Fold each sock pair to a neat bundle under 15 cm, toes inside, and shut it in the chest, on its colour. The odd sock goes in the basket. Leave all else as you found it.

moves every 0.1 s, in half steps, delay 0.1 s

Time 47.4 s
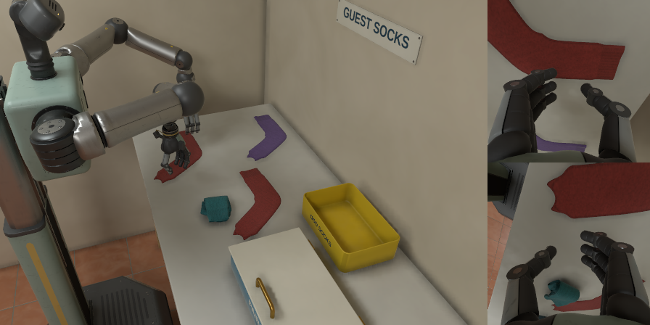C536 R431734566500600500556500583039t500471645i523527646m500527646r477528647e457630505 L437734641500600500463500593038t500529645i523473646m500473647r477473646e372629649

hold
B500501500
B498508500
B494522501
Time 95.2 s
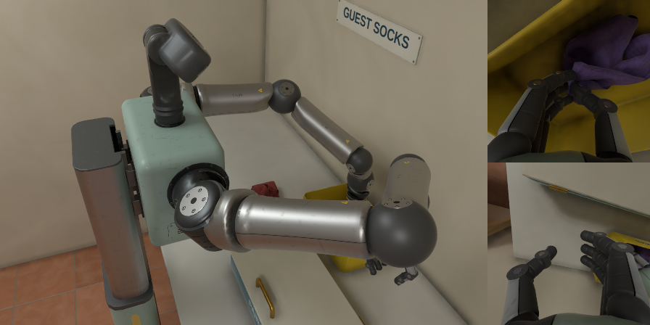C536 R586705415500600500437500578038t500471645i523527647m500527646r477527646e552607354 L583745486500600500523500597000t500511645i523502645m500493648r477503645e526636519

Lt500550504i500436505m500452504r500440506
Rr500501500 L497494503t500562498i500442501m500445500r500439501
L497494503i500459495m500459496r500458496
L497492501i500476494m500472493r500474493
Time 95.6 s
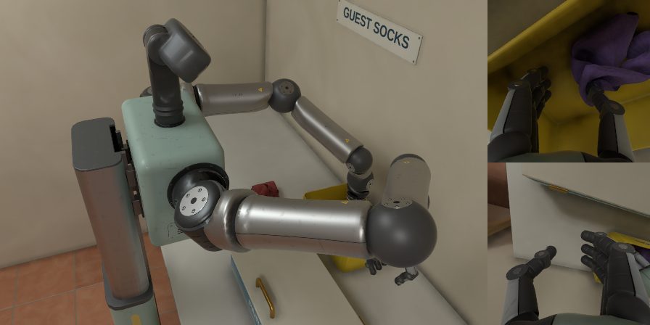C536 R586705415500600500437500578040t500471645i523528647m500528646r477528646e552607354 L583744486500600500523500597093t500557650i523443652m500446653r477445652e525635519

Li500487496m500485495
L496494501r500492497
L496494501
L497490501
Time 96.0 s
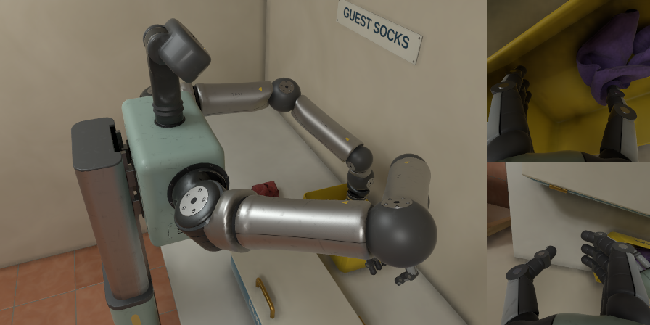C536 R586705415500600500437500578040t500471645i523528647m500528646r477528646e552607354 L583743486500600500523500597126t500574645i523427647m500427647r477428647e525634519

R491498507504496499500 L497476501
R485500512509490499500 L497460501
R482500515509488499500 L497436501
R479500516509488499500 L495416502
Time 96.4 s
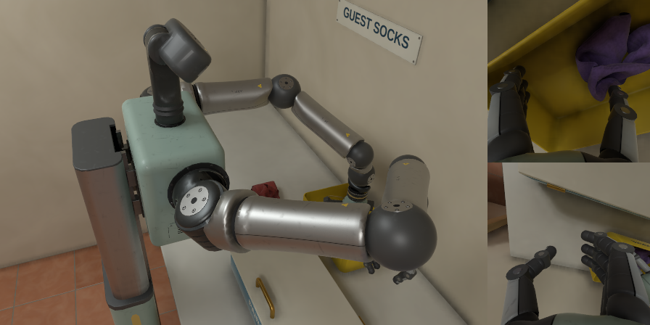C536 R585705416500600503434497575040t500471645i523528647m500528646r477528646e551608352 L583738486500600500523500597126t500576645i523426647m500426647r477426647e525631520

R476500519513484500500 L494404511e490438511
R470502525517478500500 L490404522500498500500e485436518
R469502527520476499500 L480424548500494500500e479450541
R466502528520476499500e491534471 L470450576500490500500e472464564
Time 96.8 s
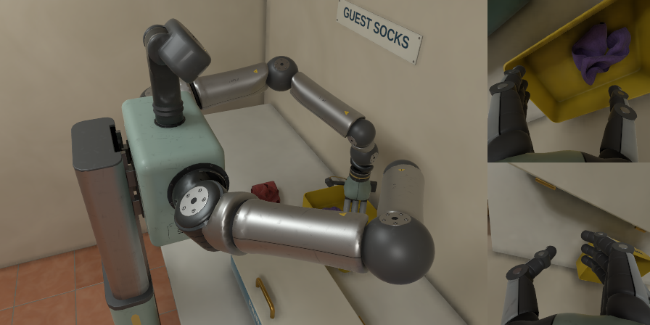C536 R580706420499599513426491566040t500471645i523528647m500528646r477528646e550610348 L582719488501600500522500597126t500576645i523426647m500426647r477426647e522618525

R466502530520476499500e492536474 L465476596499488502500
R466504530520474499500 L465492602499486502500
R466504530522474499500 L463498602500486500500
R466502530522474499500 L462498599500488500500
